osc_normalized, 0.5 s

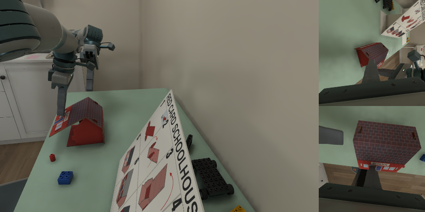R 385 -198 943, -22 5 -97, -22 -97 0, 0. L 502 -144 1003, -23 -67 -71, -16 -69 71, 0. Camera 425 -926 1317, 41 79 -46, 90 -43 5

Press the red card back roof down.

[0.000, -0.004, -0.001, 0.000, 0.000, 0.000, 1.00, 0.019, -0.411, -0.153, 0.006, 0.005, -0.004, 1.00]
